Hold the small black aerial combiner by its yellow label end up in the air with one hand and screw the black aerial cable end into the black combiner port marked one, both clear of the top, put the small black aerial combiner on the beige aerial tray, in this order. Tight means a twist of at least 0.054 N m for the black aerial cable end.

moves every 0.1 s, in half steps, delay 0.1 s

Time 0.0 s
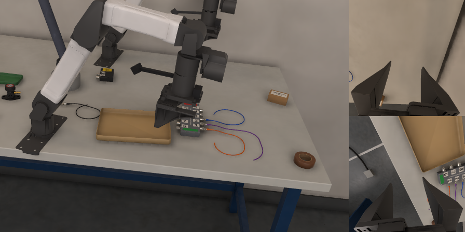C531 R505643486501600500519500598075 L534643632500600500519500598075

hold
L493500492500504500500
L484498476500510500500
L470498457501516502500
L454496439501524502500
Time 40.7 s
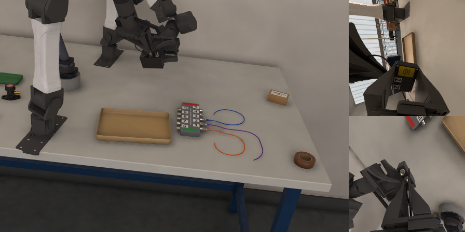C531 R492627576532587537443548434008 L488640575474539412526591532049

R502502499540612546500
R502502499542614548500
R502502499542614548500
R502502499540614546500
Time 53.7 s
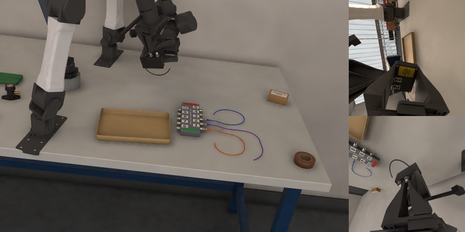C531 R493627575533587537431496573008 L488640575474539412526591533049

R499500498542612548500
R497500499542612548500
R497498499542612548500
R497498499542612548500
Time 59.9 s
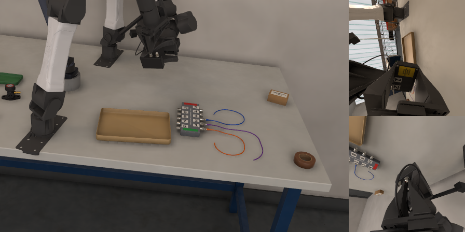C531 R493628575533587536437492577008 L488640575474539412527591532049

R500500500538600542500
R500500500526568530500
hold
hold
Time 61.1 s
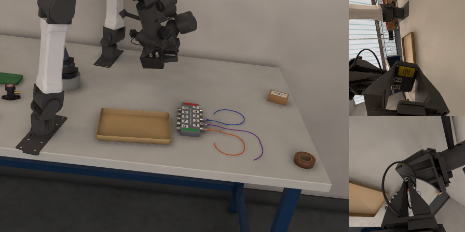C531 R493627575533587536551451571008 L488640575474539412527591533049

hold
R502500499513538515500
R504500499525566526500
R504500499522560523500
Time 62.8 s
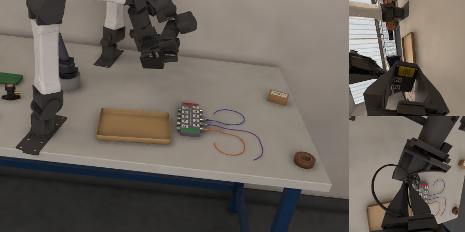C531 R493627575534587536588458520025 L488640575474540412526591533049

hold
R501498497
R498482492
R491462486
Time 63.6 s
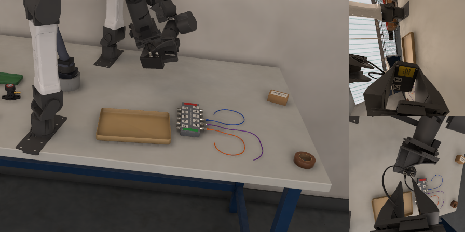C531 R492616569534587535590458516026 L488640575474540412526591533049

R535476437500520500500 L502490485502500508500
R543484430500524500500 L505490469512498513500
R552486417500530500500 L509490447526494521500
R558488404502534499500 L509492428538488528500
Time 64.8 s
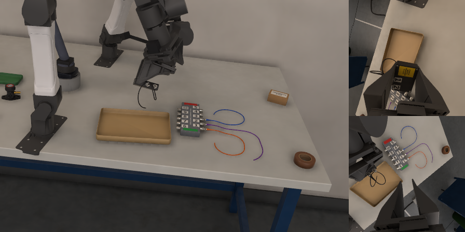C531 R516611512549587506581458458026 L483645534477586454477541588049

R504500373502540499500 L441538426546468492500
R499500377502540499500 L444538442539472490500
R492500387503536501500 L453540456532478490500
R489500403500532500500 L460542466526482490500
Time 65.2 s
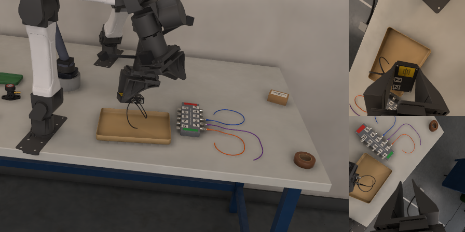C531 R516611489549587495568458440026 L472652522490596476462519591049

R489498430500524500500 L473546479520488492500
R492498454500516500500 L484552490518494497500
R496498474 L492552496515498500500
R498500488 L496544499511498501500
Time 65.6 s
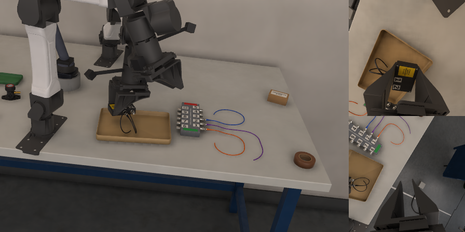C531 R514611479548587489561458433026 L469661520494599488458509590049

L500528500507498502500
hold
hold
L498500501500500500500
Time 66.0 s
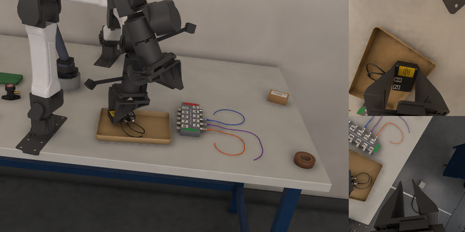C531 R514611478548587489561458433026 L469665520493599491457506590049

hold
hold
hold
L501504497500500500500
L501510497
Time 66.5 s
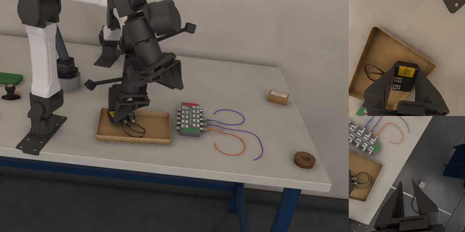C531 R514611478548587489561458433026 L469666520493599491457505590049

L499514498502500499500
L499518498
L499518498502500499500
L499516498
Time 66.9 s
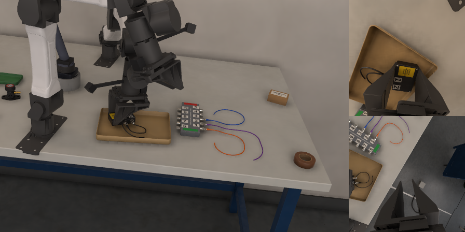C531 R514611478548587489561458433026 L468668520494600493457504590049

L500516500
hold
hold
L502510499503500501509
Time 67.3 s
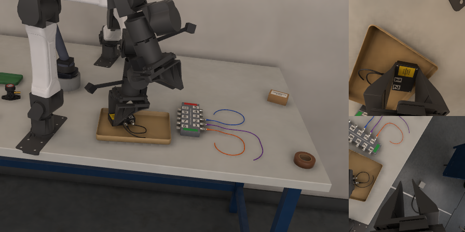C531 R514611478548587489561458433026 L468668520493599492457504590049

L502502499502500499517
L499500498502502499500
L501498497
L501482497496500499500
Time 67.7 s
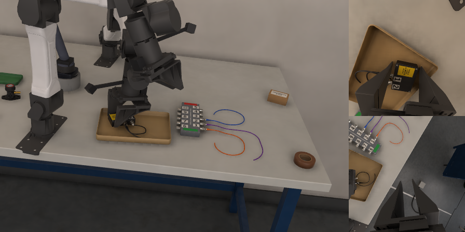C531 R514611478548587489561458433026 L468668520493600493458503591066

L500460500489500497500
L499446503487500498500
L497438505485500498500
L496436514487500498500
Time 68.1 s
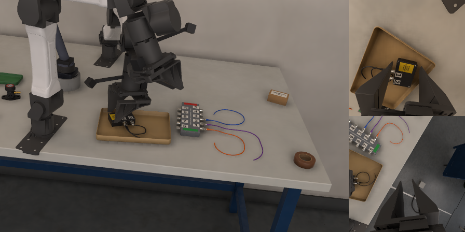C531 R514611478548587489561458433026 L469661520494599487457509590066

L495434525489500497500
L494432540491500499500
L492428555492500500500
L491430564494500500500
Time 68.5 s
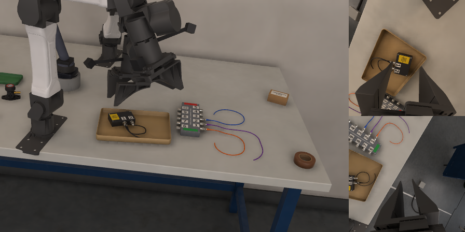C531 R514611478548587489561458433026 L468649526496598480457516589066

L489436566494502500500
L489450558
L492464547496500499500
L494480527
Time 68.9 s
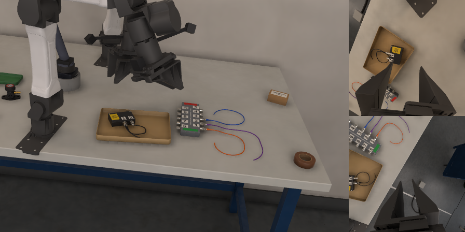C531 R514611478548587489561458433026 L466638537496597477458519589066

hold
L499496503
L500498500
hold
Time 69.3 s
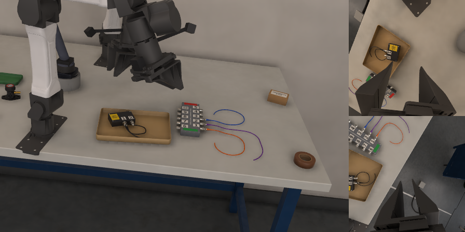C531 R514611478548587489561458433026 L465636540496597476458520588066

hold
hold
hold
hold
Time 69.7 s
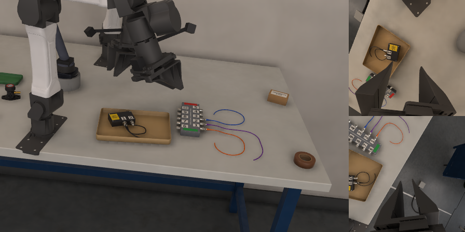C531 R514611478548587489561458433026 L465636540496597477458520589066

hold
hold
hold
hold
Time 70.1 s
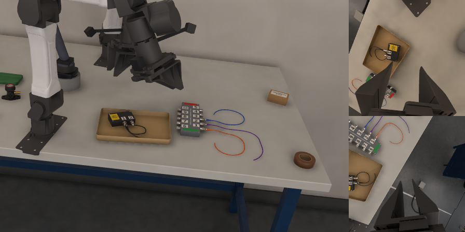C531 R514611478548587489561458433026 L465636540496597477458520589066

done
